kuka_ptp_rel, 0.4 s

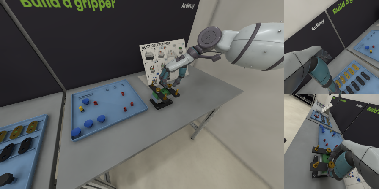R joints 142 74 -106 113 122 -60 -44, 623 -288 128, 2 4 -100, 25 97 5, 29, tips 21 33 153, 34 83 154, 9 82 155. L joints 45 81 37 116 88 -104 21, 506 547 357, 0 0 -100, -100 0 0, 119, tips 21 14 152, 30 -130 154, 6 -130 154. Torso joints 364. Base. Head -15 42. Camera 238 -21 441, 72 -19 -67, -26 -97 0

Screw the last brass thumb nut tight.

R: PTP_REL {A1 0.56, A2 1.16, A3 -0.26, A4 2.05, A5 -4.25, A6 2.66, A7 7.91}
R: GRIP(19.1)
R: SET_thumb({thumb_x 0.1, thumb_y 2.7, thumb_z 0.0})
R: SET_index({index_x 0.1, index_y 1.0, index_z 0.1})
R: SET_middle({middle_x 0.0, middle_y 0.5, middle_z -0.8})
